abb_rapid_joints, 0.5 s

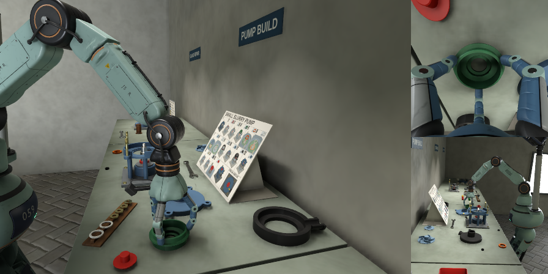R joints 20 44 92 3 39 -88, 513 -193 886, 1 0 -100, 42 91 1, 85, tips 0 -53 147, 44 24 147, -43 23 146. Torso joints 312. Base. Camera 496 -796 1258, 17 96 -22, 98 -17 1
MoveAbsJ [20.3,43.9,91.7,3.1,39.1,-87.5], vmax, fine, tool0;
g_MoveTo 85.5;
Set_thumb [0.0,-52.5,146.8];
Set_index [44.4,23.8,146.7];
Set_middle [-43.5,23.4,146.5];
Set_torso [312.0];
Set_base [0.0,0.0,0.0];

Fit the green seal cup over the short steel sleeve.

MoveAbsJ [19.7,40.2,93.1,2.9,41.5,-86.7], vmax, fine, tool0;
g_MoveTo 70.6;
Set_thumb [0.0,-44.4,146.5];
Set_index [25.5,15.8,143.7];
Set_middle [-25.7,14.4,143.5];
